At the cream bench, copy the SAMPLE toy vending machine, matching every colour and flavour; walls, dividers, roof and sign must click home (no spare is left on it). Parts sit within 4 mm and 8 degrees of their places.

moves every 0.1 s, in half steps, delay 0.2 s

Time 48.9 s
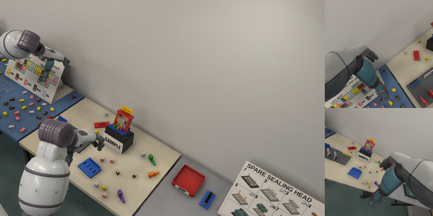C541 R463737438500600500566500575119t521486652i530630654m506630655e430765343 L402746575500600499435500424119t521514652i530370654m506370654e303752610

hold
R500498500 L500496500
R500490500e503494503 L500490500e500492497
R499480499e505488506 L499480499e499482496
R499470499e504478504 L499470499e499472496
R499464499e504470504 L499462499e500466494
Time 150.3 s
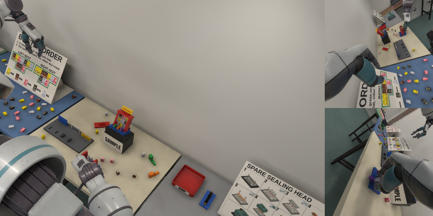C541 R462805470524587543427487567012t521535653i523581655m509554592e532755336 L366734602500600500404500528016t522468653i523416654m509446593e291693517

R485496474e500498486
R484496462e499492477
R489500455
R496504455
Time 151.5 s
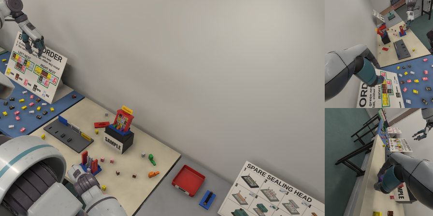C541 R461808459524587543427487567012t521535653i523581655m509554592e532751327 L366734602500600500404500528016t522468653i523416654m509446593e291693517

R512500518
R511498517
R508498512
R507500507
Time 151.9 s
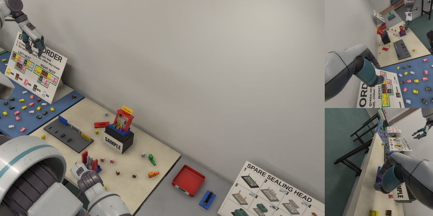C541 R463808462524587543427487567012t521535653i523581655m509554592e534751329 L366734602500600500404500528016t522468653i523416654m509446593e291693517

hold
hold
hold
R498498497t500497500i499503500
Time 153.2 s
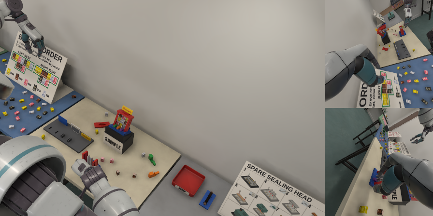C541 R466797459519587545418489556023t521528653i522588655m509554593e544735329 L366735602500600500404500528016t522468653i523416654m509446593e291693517

R551496490500462500500
R552502491500464500500
R558504500497464499500
R572502517497464499500
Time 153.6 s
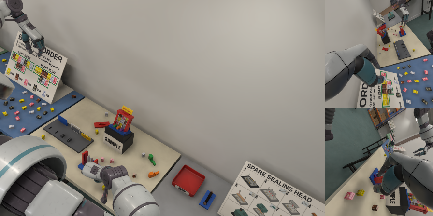C541 R476796456506587549406489531023t521528653i522588655m509554593e552719329 L366734602500600500404500528016t522468653i523416654m509446593e291693517

R580502533497462499500
R590500555498464501500
R597500575498466501500
R599502585499468498500e504532594
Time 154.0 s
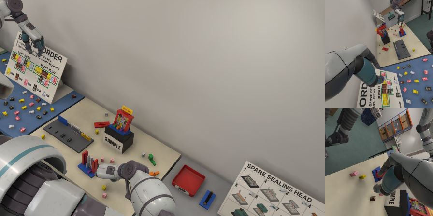C541 R490796460493587548401490505023t521528653i522588655m509554593e554718336 L366734602500600500404500528016t522468653i523416654m509446593e291693517

R600502587499470498500e503528604
R601500589499472498500e499524612
R601500589498472497500e494520620
R601500589499472496500e489512630
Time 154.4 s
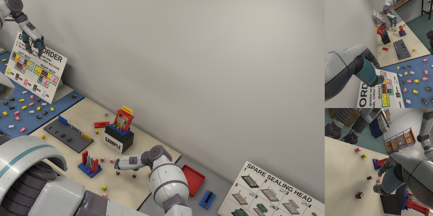C541 R511796477482587546402489482023t521528653i522588655m509554593e554725356 L366735602500600500404500528016t522468653i523416654m509446593e291693517

R596504585498472497500e486506635
R587510579498474497500e478500631
R574516566499478496500e475498621
R554520548499486496500e477496591
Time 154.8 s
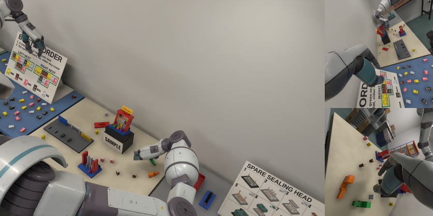C541 R531796494473587541408489462023t521528653i522588655m509554593e551727384 L366734602500600500404500528016t522468653i523416654m509446593e291693517

R532528526499492496500
R515526512
R505516504
R501508502
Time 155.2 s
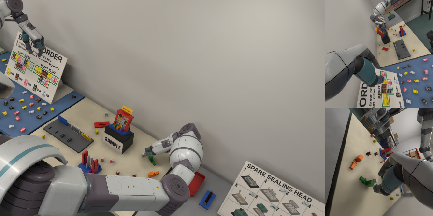C541 R540801503469587538412490453023t521528653i522588655m509554593e547727398 L366735602500600500404500528016t522468653i523416654m509446593e291693517

R500506500499500498500
hold
hold
hold
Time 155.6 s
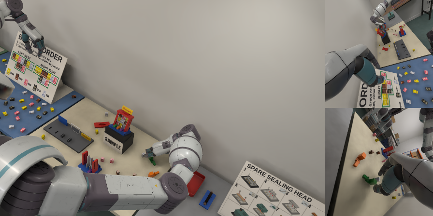C541 R541803503470587538412491453023t521528653i522588655m509554593e546728398 L366734602500600500404500528016t522468653i523416654m509446593e291693517

hold
R500502500t500506500i500495500
R500508500t501507500i501493500
R500516500t500507500i501493500
R503522501500502500500t500505500i501493500
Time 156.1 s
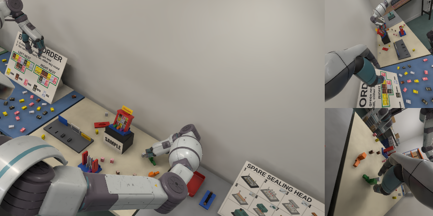C541 R541804503470588538412491453017t521532653i523584655m509554593e546728398 L366734602500600500404500528016t522468653i523416654m509446593e291693517

R503524501t500504500i501494500
R500520500t500504500i501494500
R499512498t500505500i501494500
Rt500505500i501494500
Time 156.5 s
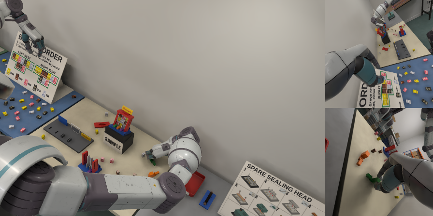C541 R541808504471588538412491454007t522538654i524576655m509554593e545730400 L366734602500600500404500528016t522468653i523416654m509446593e291693517

R500502500t500501499i500498499
Rt501505498i501494498m500500499
Rt501509497i501490496m500500496
Rt502512497i502488496
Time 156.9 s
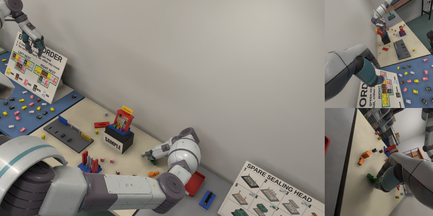C541 R541809503471588538412491454004t521539653i524574655m509554592e545730400 L366734602500600500404500528016t522468653i523416654m509446593e291693517

Rt501512497m500500496
Rm500500496
Rm500500496
R500494500m500500496
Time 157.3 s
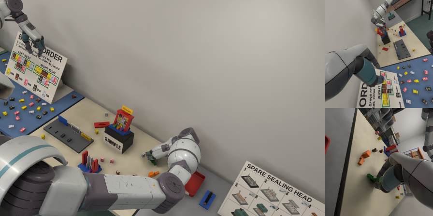C541 R541809503471588538412491454003t521540653i525573655m509554587e545730400 L366734602500600500404500528016t522468653i523416654m509446593e291693517

R500486500
R500468500m500500496
R496450498e518478483
R485440488500504500500t502511497m500500496e523474463
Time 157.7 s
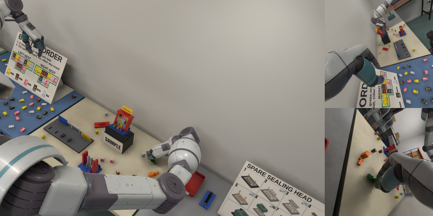C541 R541806504471588538412491454003t521540653i525573655m509555583e546729398 L366734602500600500404500528016t522468653i523416654m509446593e291693517

R472440476500506500500e527480440
R449454457501512502500m500501498e528492413
R427474438501516502500e526500393
R409488426501520502500e520500380
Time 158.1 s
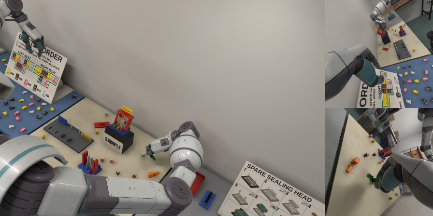C541 R535794499474588540410492458003t521540653i525573655m509555579e551725387 L366735602500600500404500528016t522468653i523416654m509446593e291693517

R400492420501522502500e515496379
R398498417501524504500e508492383
R398498417501524504500e505486390
R396498418502524503500e504482398
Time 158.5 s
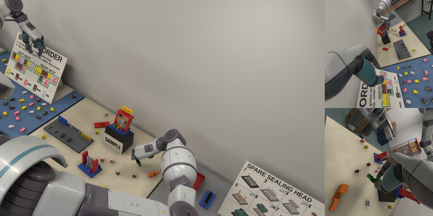C541 R515792483481588543404492473003t521540653i525573655m509555578e555724362 L366734602500600500404500528016t522468653i523416654m509446593e291693517

R395500417502522503500e499480406
R396498418501522504500e498478415
R397496420502522503500e496474423
R396502418501524502500e494476431
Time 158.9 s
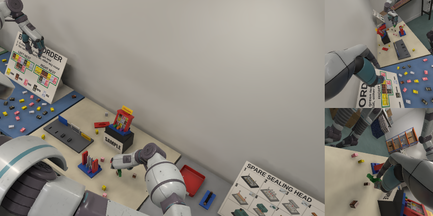C541 R494791466489588546401492491003t521540653i525573655m509555578e555719342 L366734602500600500404500528016t522468653i523416654m509446593e291693517

R398500424501524502500
R409496451501526502500
R417500477499530503500
R427496511501534502500
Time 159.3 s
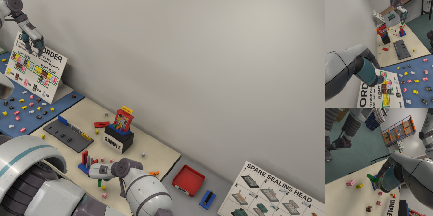C541 R474791451498588548401492509003t522540653i525573655m509555578e554716331 L366734602500600500404500528016t522468653i523416654m509446593e291693517

R438496540501538502500e470584520
R446496559501542502500
R446500573501548502500e442630554
R443504587502552499500e434630581
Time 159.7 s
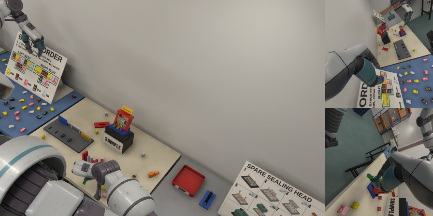C541 R461791457509588546407491536003t522540653i525573655m509555578e548731335 L366734602500600500404500528016t522468653i523416654m509446593e291693517

R453516580502546499500e426622572
R467528561503534498500e425600543
R481548530502520499500
R493552512
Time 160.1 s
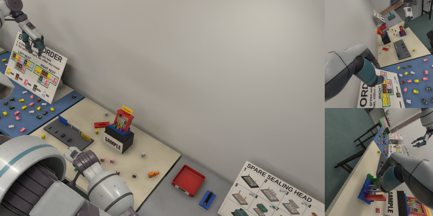C541 R452794472523588541423491563003t522540653i525573655m509556578e534756349 L366735602500600500404500528016t522468653i523416654m509446593e291693517

R501544502
R500534500
R500518500
R500508500
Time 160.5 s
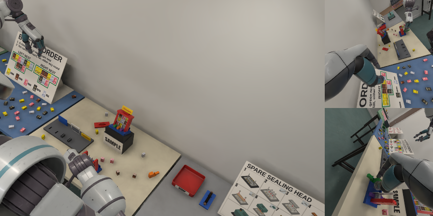C541 R451803474525588541425491566003t522540653i525573655m509556578e529761348 L366734602500600500404500528016t522468653i523416654m509446593e291693517

R500502500
hold
hold
hold
hold
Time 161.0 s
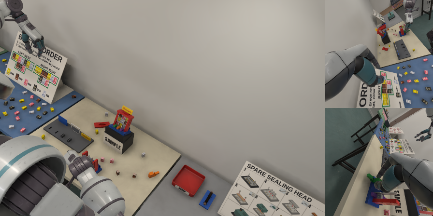C541 R451804474525588541425491565003t522540653i525573655m509556578e529761347 L366734602500600500404500528016t522468653i523416654m509446593e291693517

R501500502
hold
R504502502498498501500
R505502504
R508502509t503512497
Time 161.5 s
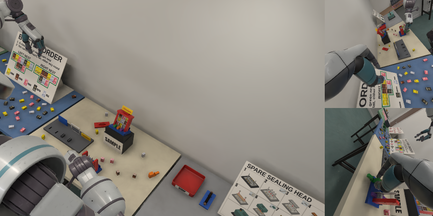C541 R451804474525588541425491565003t522540653i525573655m509556578e530760348 L366734602500600500404500528016t522468653i523416654m509446593e291693517

R508504512
R507504510
R506504508
R503504505
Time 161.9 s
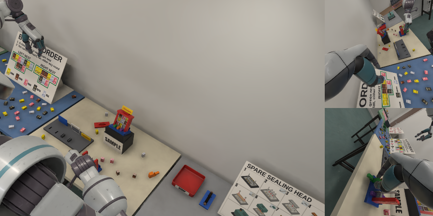C541 R453805476524588541424491565003t522540653i525573655m509556578e530760349 L366734602500600500404500528016t522468653i523416654m509446593e291693517

R501504502
hold
hold
Rt501509498i501492498
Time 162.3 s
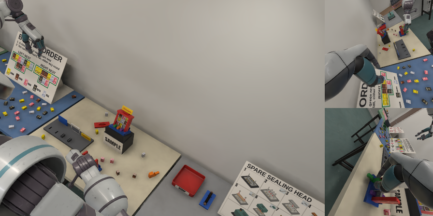C541 R453805477524588541424491565003t522540653i525573655m509556578e530760349 L366734602500600500404500528016t522468653i523416654m509446593e291693517

Rt500503499i500497499
Rt500499500i500501500
hold
Rt500499500
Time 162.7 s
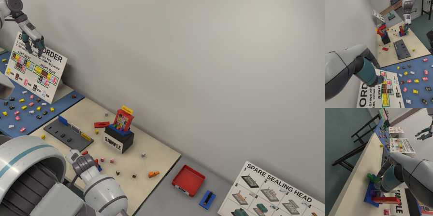C541 R453805477524588541424491565004t522540653i524574655m509556578e530760349 L366734602500600500404500528016t522468653i523416654m509446593e291693517

Ri500501500
Rt501497500i500503500
Rt501493500i499508500m500499504
Rt500490500i498511500m500499507
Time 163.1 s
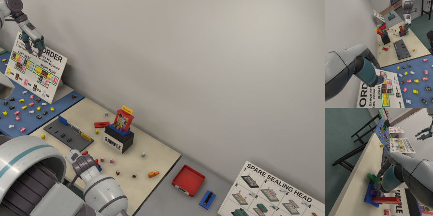C541 R453805477524588541424491565007t522538653i524575655m509556578e530760349 L366734602500600500404500528016t522468653i523416654m509446593e291693517

Rt499492500i498510500m500500507
Rt499496500m500500508
Rm500500507
Rm500499505
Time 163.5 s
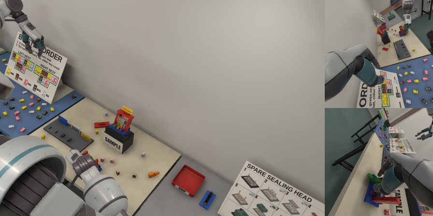C541 R453805477524588541424491565021t522529653i523587655m509555585e530760349 L366734602500600500404500528016t522468653i523416654m509446593e291693517

Rm499500503
hold
hold
R500496500m500500501
R500486500
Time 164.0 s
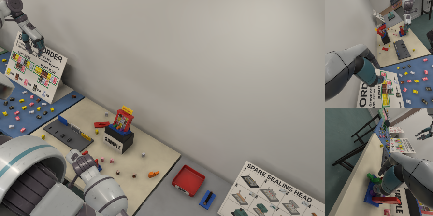C541 R453805477524588541424491565022t522528653i522588655m508554592e530760349 L366734602500600500404500528016t522468653i523416654m509446593e291693517

R501470502
R501444502
R500424500
R501410502
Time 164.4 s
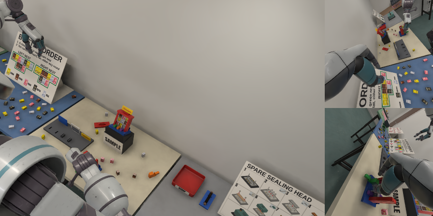C541 R454799477524588541424491565022t522528653i522588655m508554593e532758350 L366734602500600500404500528016t522468653i523416654m509446593e291693517

R506410505497498499500
R526428516497492499500
R545456527500484500500
R571492544501474502500
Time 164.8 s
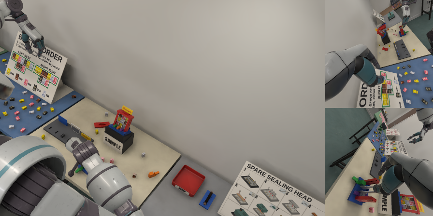C541 R455781478523588541423491563022t522528653i522588655m508554593e538752357 L366734602500600500404500528016t522468653i523416654m509446593e291693517

R586520555501468502500
R585540554501470502500
R568552543501478502500
R541564525501486502500
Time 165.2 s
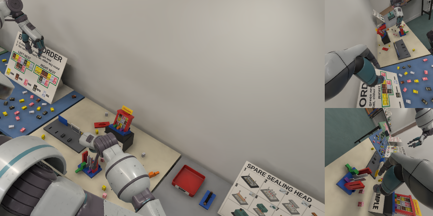C541 R470783488515588546412491546022t522528653i522588655m508554593e548738359 L366734602500600500404500528016t522468653i523416654m509446593e291693517

R520570511
R507566503502498499500
R502556499
R500538500
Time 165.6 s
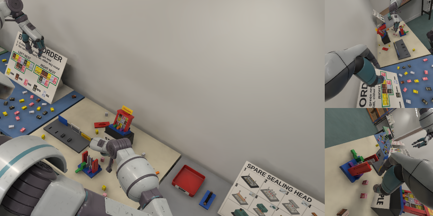C541 R476797492511588547409490540022t522528653i522588655m508554593e547738360 L366735602500600500404500528016t522468653i523416654m509446593e291693517

R500524500
R500510500
R500506500
hold
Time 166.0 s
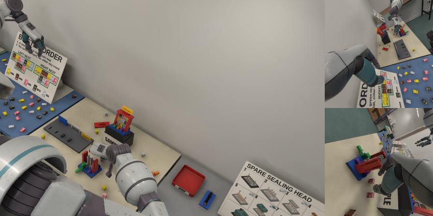C541 R476803492511587547409490540022t522528653i522588655m508554593e546741359 L366734602500600500404500528016t522468653i523416654m509446593e291693517

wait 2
R499502498t500504500i501495500
R501508497500498500500t500505500i501494500
R501516497t500505500i501494500
R502522499500498500500t500504500i500494500
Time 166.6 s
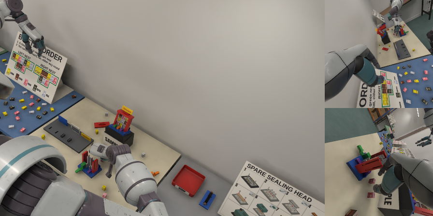C541 R476804492511587547409490540019t522530653i523586655m508554593e546741359 L366734602500600500404500528016t522468653i523416654m509446593e291693517

R500522500t499504500i500494500
R500518500t499504500i500494500
R500512500t500504500i501494500
R500506500t500504500i501494500
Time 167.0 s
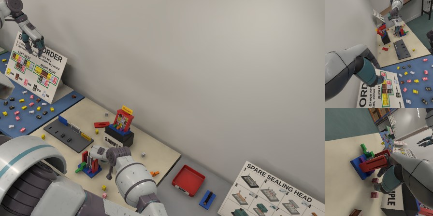C541 R476808492511587548408490538010t521536653i523578655m508554593e545742360 L366734602500600500404500528016t522468653i523416654m509446593e291693517

Rt500504500i501494500
Rt500505500i501494500
Rt500503499i500496498m500500499
Rt501506498i501493497m500500497
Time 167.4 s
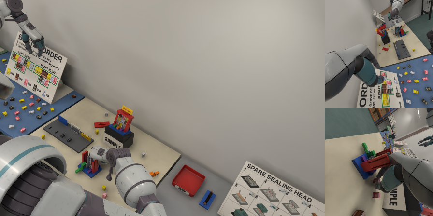C541 R476809492510587548408490538004t521539654i524573656m508554593e545742360 L366734602500600500404500528016t522468653i523416654m509446593e291693517

Rt501507498i501493497m500499496
Rt501508498i501492498m500500496
Rt501508498m500500496
R500494500m500500496
